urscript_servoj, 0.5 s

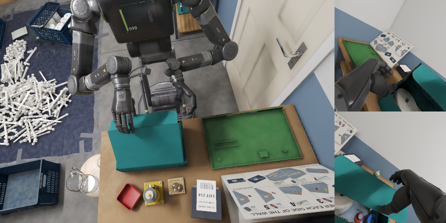R joints 48 22 -51 124 2 -100 56, 489 -78 1090, 41 -1 -91, 91 -4 41, 83, tips 15 -2 124, 21 95 126, 3 96 125, -12 96 121, -28 96 106. L joints 22 33 -65 127 -43 -93 152, 434 129 1002, 88 -35 -33, -40 -91 -8, 26, tips 15 -27 124, 21 -69 125, 4 -66 125, -12 -68 122, -28 -68 109. Torso joints 374. Base. Camera 790 110 1776, -43 -6 -90, 10 99 -11
servoj([0.8440, 0.3823, -0.8861, 2.1578, 0.0346, -1.7466, 0.9703]) # right
rq_move(36) # right
set_thumb([0.015, -0.002, 0.124]) # right
set_index([0.021, 0.095, 0.126]) # right
set_middle([0.003, 0.096, 0.125]) # right
set_ring([-0.012, 0.096, 0.121]) # right
set_little([-0.028, 0.096, 0.106]) # right
servoj([0.3826, 0.5838, -1.1392, 2.2151, -0.7569, -1.6148, 2.6491]) # left
rq_move(187) # left
set_thumb([0.015, -0.027, 0.124]) # left
set_index([0.021, -0.069, 0.125]) # left
set_middle([0.004, -0.066, 0.125]) # left
set_ring([-0.012, -0.068, 0.122]) # left
set_little([-0.028, -0.068, 0.109]) # left
set_torso([0.374])
set_base([0.000, 0.000, 0.0000])

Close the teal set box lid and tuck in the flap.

servoj([0.8298, 0.3766, -0.8759, 2.1295, 0.0683, -1.7454, 0.9642]) # right
rq_move(38) # right
set_middle([0.004, 0.096, 0.125]) # right
set_little([-0.027, 0.096, 0.107]) # right
servoj([0.4724, 0.8017, -1.1477, 2.2626, -0.6391, -1.4745, 2.4017]) # left
rq_move(188) # left
set_thumb([0.015, -0.026, 0.124]) # left
set_index([0.021, -0.067, 0.126]) # left
set_middle([0.004, -0.067, 0.125]) # left
set_ring([-0.013, -0.067, 0.121]) # left
set_little([-0.027, -0.069, 0.109]) # left
set_base([0.000, 0.000, 0.0001])
